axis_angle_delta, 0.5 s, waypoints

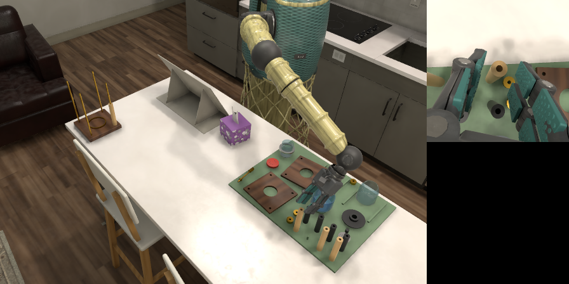R 990 -208 162, 15 -55 -82, -97 -25 0, 40. Base. Camera 1778 -683 1250, -73 11 -67, 15 99 1

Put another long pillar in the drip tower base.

position: 0.6 -2.2 -4.8; rotation: -0.96 0.27 0.00 0.5
